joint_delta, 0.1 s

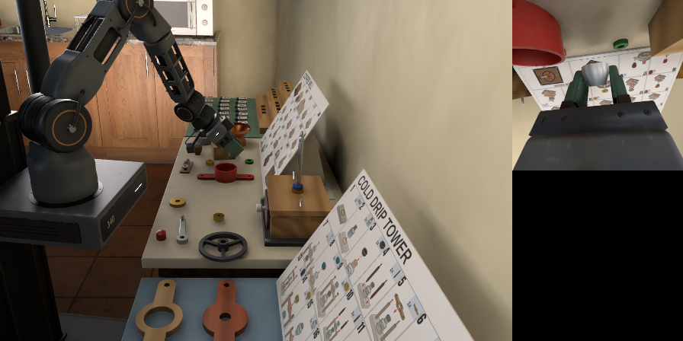R joints -58 34 118 -106 30 -39, 396 371 71, 68 19 -70, -27 96 0, 36. Torso joints 442. Base. Camera 574 -840 547, -9 91 -41, 99 11 3

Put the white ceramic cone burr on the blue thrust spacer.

R550430529577494416464 B500500500
